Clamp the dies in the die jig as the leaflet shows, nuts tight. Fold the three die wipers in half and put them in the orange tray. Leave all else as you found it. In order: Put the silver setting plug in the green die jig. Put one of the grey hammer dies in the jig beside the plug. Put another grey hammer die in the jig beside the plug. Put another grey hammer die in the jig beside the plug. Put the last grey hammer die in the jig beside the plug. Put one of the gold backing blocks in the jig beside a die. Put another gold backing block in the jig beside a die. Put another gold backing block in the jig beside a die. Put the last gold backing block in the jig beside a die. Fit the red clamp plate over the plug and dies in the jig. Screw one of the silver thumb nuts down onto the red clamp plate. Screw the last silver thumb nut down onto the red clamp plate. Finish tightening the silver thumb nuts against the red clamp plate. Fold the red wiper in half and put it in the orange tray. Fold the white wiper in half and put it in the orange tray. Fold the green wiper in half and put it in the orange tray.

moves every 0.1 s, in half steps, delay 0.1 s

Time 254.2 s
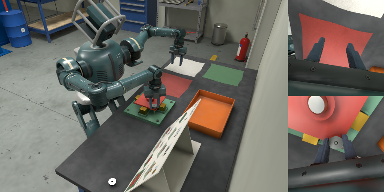C536 R513688481500600499597500523029e450638441 L558681591496600492587499450050e506640646

R500500497499404504500
R500500497499404504500
R500500497498404503500
R500500497498404503500
R500500497498404503500
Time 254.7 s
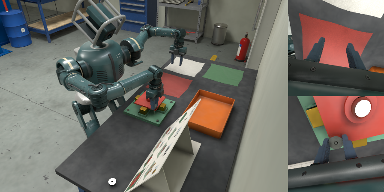C536 R513688481500600500537500593029e450640442 L558681591496600492587499450050e506640646

R500500497498410503500
R500500497499442502500
hold
hold
hold
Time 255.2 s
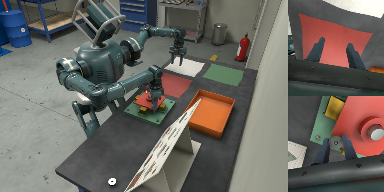C536 R513688481499600500486500599029e450640442 L558681591496600492587499450050e506640646

R500500497499500502512
hold
hold
hold
hold
hold
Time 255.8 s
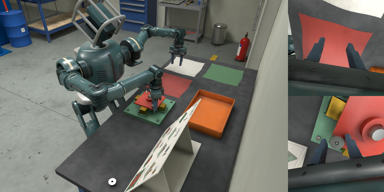C536 R513688481499600499486500599041e450640442 L558681591496600492587499450050e506640646

R500500500498544499500
R500500500498588499500
R500500500500608497500
R498500499500608497500
R498500499500608497500
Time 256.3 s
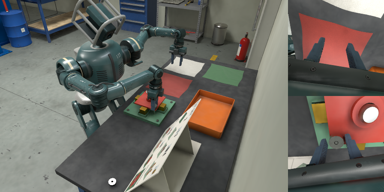C536 R513688481499600499553501585041e450639442 L558681591496600492587499450050e506640646

R498500499498608499500
R500500500498608499500
R499500502500608497500
R499500502500608497500
R500500500501608498500
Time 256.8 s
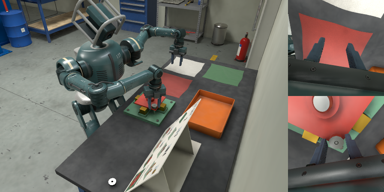C536 R512688481499600499600501503041e450638442 L558681591496600492587499450050e506640646

R500500500501608498500
R499500502500608497500
R499500502498608499500
R502500501498608499500
R502500501500608497500
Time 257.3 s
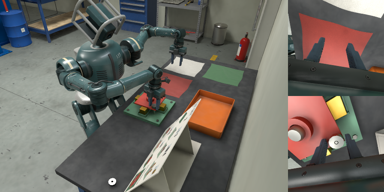C536 R512688481499600499558500419041e450636442 L558681591496600492587499450050e506640646

R500500500500608497500
R500500500500608497500
R502500501498608499500
R502498501498608499500e499482504
R502498501500608497500
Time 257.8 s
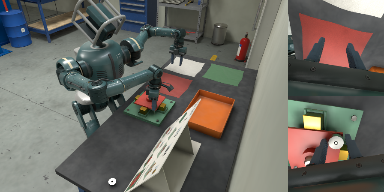C536 R513688481499600499465498406041e450634442 L558681591496600492587499450050e506641646

R500500500500608497500
R501500498501608498500
R501500498501608498500
R501500498498602499500
R500500500498564499500
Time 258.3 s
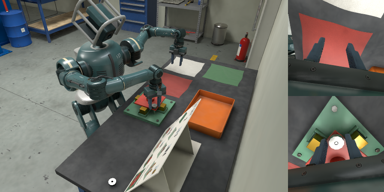C536 R513688481499600499403499476041e450631443 L558681591496600492587499450050e506641646

R502500501500524500500
R500500500
hold
R500500500500500500460
hold
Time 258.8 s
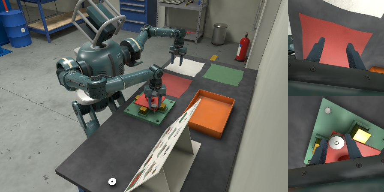C536 R513688481499600499401499486040e450630443 L558681591496600492587499450050e506641646

hold
hold
hold
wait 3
R502500501500460500500
R502500501500422500500
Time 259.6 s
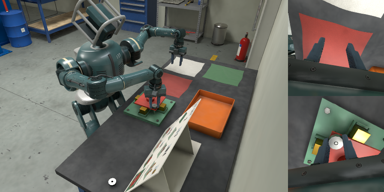C536 R513688481499600499401498484029e450630443 L558681591496600492587499450050e506641646

R502500501502404501500
R500500503500404503500
R499500502500404503500
R499500502500402503500
R499500502500402503500
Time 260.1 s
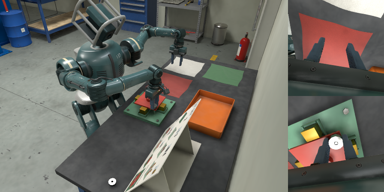C536 R513688481500600499447499415029e450633442 L558681591496600492587499450050e506641646

R497500500499404504500
R497500500499404504500
R497500500499410504500
R497500500500442503500
hold
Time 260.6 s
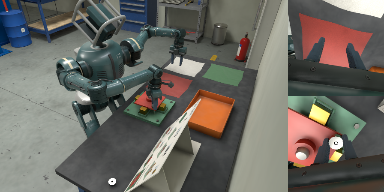C536 R513688481500600499527499404029e450635442 L558681591496600492587499450050e506641646

hold
hold
R497500500499500502521
hold
hold
hold
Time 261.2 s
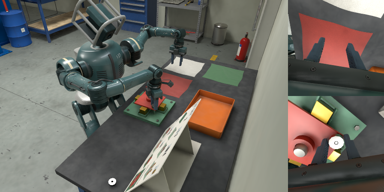C536 R513688481499600499531499405041e450635442 L558681591496600492587499450050e506641646

hold
hold
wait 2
R500480500503498500500
R500460497503496500500
R495452484501486498500
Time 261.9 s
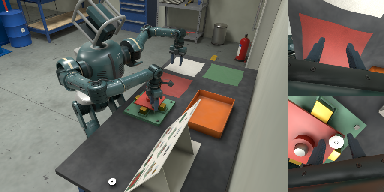C536 R512686481499600499532500405050e450635442 L558681591496600492587499450050e506641646

R487458468501476498500
R474470448500468500500
R464484432500466500500
R456492422500464500500
R454496418500466500500
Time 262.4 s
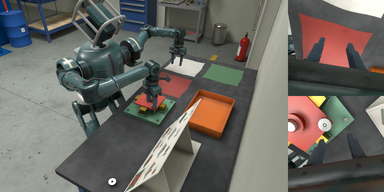C536 R507677471500600500551500414050e442631436 L558681591496600492587499450050e506641646

R453498417499466502500
R454498418499466502500
R456498416500464503500
R457500415502464501500
R458504413500466500500
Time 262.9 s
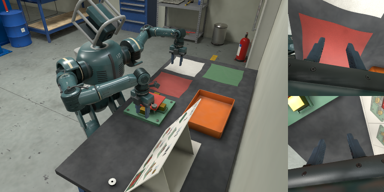C536 R494676447500600500578500437050e422635425 L558681591496600492587499450050e506641646

R459504411499466502500
R460506410499464502500
R460508407500464500500
R460510407500466500500
R461512405499466502500
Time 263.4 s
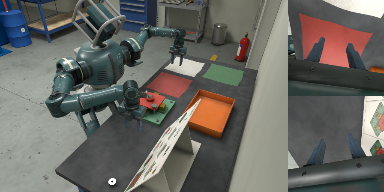C536 R483678424500600501594500465050e409638422 L558681591496600492587499450050e506641646

R463514407499468502500
R463516407497468500500
R463518407498468499500
R462520408500468500500
R464528412499470502500
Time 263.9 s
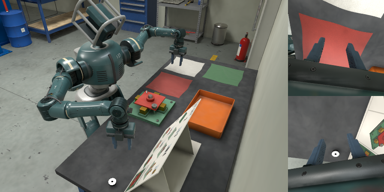C536 R473682399500600501600500493050e402640421 L558681591496600492587499450050e506641646

R466536416499472502500
R469544429499478502500
R475548443498482499500
R483540460498488499500
R488528473500492500500
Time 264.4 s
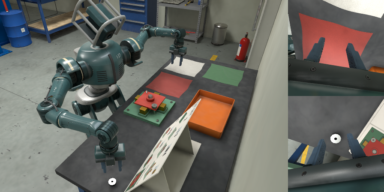C536 R466691382500600501599500513050e402644420 L558681591496600492587499450050e506641646

R495514486499496502500
hold
hold
hold
R500504500500498500500
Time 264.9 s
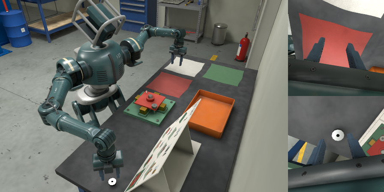C536 R464695378500600500599500517050e403645420 L558681591496600492587499450050e506641646

R502508501500496500500
R504514501498492499500
R506520499498490499500
R503526500500492500500
R503528500500494500500
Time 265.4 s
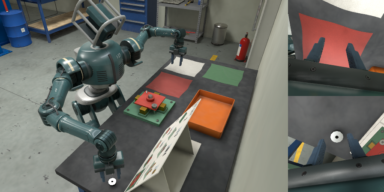C536 R465698378500600500598500522050e403647420 L558681591496600492587499450050e506641646

R503526500
R500524500
R500518500
R500512500
hold
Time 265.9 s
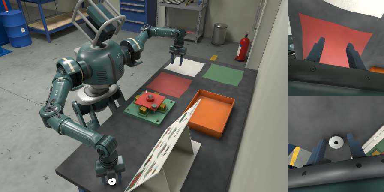C536 R465704378500600500597500524050e403649420 L558681591496600492587499450050e506641646

hold
hold
R500500500500500500460
R500500500500500500460
R500500500500500500460
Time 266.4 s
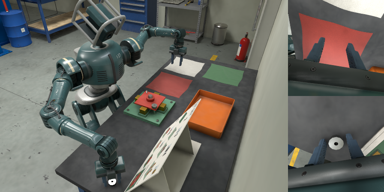C536 R465705378500600500597500524036e403650420 L558681591496600492587499450050e506641646

R500500500500500500464
hold
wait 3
R499480502
R498456506502498501500
R498428519503494500500e490462500
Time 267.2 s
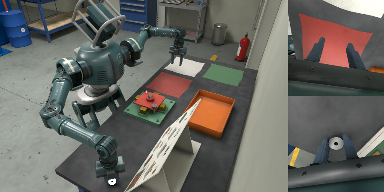C536 R465704378500600500597500524031e403649420 L558681591496600492587499450050e506641646

R499418537501488498500
R502428564500484500500
R506448585500480500500
R512462597502476501500
R513470602502474501500
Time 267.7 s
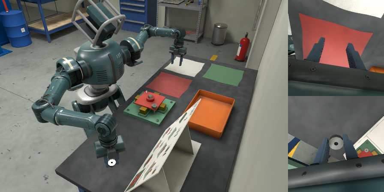C536 R465686391500600500594500535031e397641420 L558681591496600492587499450050e506640646

R514474604502474501500
R514478604503474500500
R519482604503472500500
R520484606503470500500
R520486606500468500500
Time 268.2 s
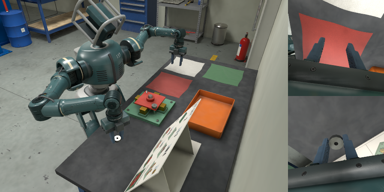C536 R469680417500600500582500557031e396639420 L558681591496600492587499450050e506640646

R520486606500466500500
R520488606503466500500e538488503
R521488604503466500500e544486505
R523490603500466500500e556484509
R524492604500466500500
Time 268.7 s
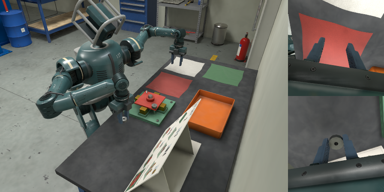C536 R475676447500600500559500581031e408636422 L558681591496600492587499450050e506640646

R526492605502466501500
R528494602502464501500
R531496601501464498500
R534498601501466498500
R537498601501468498500
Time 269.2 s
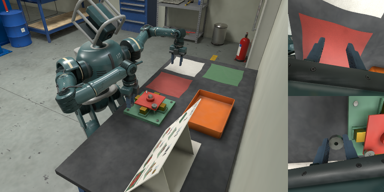C536 R483674474500600500530500595031e429633428 L558681591496600492587499450050e506640646

R541500599500470500500
R542500597500470500500e581486556
R542502597500470500500
R542502597501470498500
R542506594501470498500
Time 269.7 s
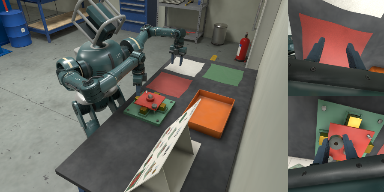C536 R493674497499600500506500600031e446631440 L558681591496600492587499450050e506640646

R538512582501474498500
R533520565500478500500
R523528540500486500500
R511530521501492498500
R502520507
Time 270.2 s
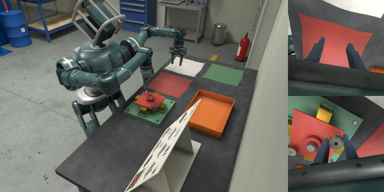C536 R502679517499600500483500599031e461633455 L558681591496600492587499450050e506640646

hold
hold
hold
R501500498
R502502497497500500500
R502506497
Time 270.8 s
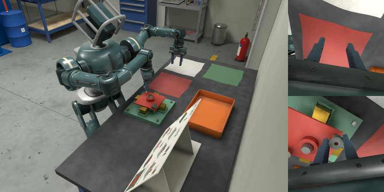C536 R502681517500600500483500598031e461634455 L558681591496600492587499450050e506640646

R501508498
R500510500
R500508500
R500506500
R500504500
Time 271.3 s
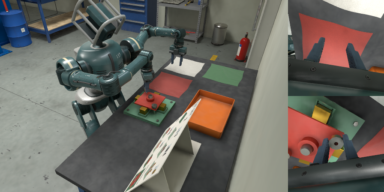C536 R503683517500600500483500598031e461634455 L558681591496600492587499450050e506640646

R500504500
R500504500
R500504500
R500504500
R500504500
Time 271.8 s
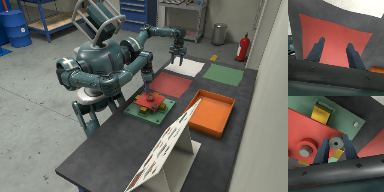C536 R503685517500600500483500598031e461635455 L558681591496600492587499450050e506640646

R500504500
R500504500
R500504500
R500504500
hold
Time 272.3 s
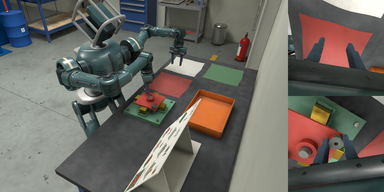C536 R503686517500600500483500598031e461636455 L558681591496600492587499450050e506640646

hold
hold
R500500500500522500500
R499502502500560500500
R499502502501588498500
R499502502501596498500
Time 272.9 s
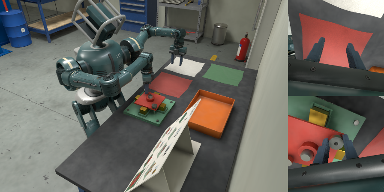C536 R503686517500600499502501600031e461635455 L558681591496600492587499450050e506640646

R500502500501596498500
R500502503500598500500
R499502502500600500500
R499504502501598498500
R499504502501598498500
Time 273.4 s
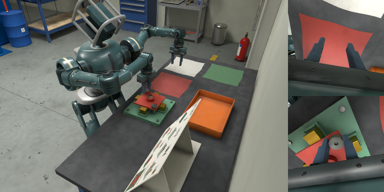C536 R503687517500600499584500554031e461632456 L558681591496600492587499450050e506640646

R500504503501598498500
R502502501501598498500
R502502501501598498500
R502504501501598498500
R502504501501598498500
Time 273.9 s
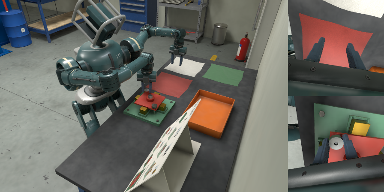C536 R503687518499600499597500477031e461630457 L558681591496600492587499450050e506640646

R502504501501598498500
R502502501500598497500
R502502501500598497500
R503502500500598497500
R503504500500598497500
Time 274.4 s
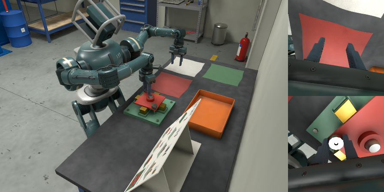C536 R503687517499600500535500406031e460625458 L558681591496600492587499450050e506640646

R503502500500598497500
R501502498500598497500
R501504498500598497500
R501504498500598497500
R501502498501598498500
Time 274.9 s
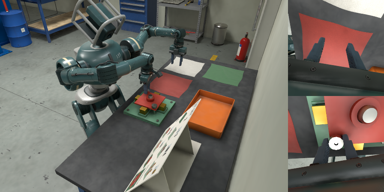C536 R503687517500600500457500410031e459621458 L558681591496600492587499450050e506640646

R501502498501598498500
R501502498501598498500
R501504498500588497500
R501504498500554497500
R504502498501520498500
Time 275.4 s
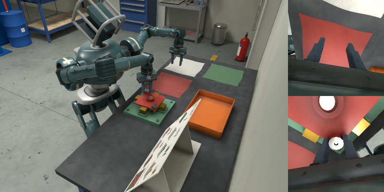C536 R503687517500600499402499479031e458614461 L558681591496600492587499450050e506640646

hold
hold
R500500500500500500500
hold
hold
hold
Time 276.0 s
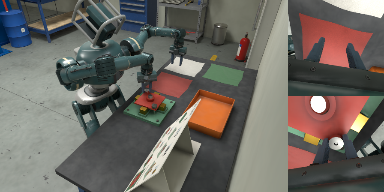C536 R503687517499600500401499484031e457614461 L558681591496600492587499450050e506640646

R500500500500500500510
hold
hold
hold
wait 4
R501500498500494500500
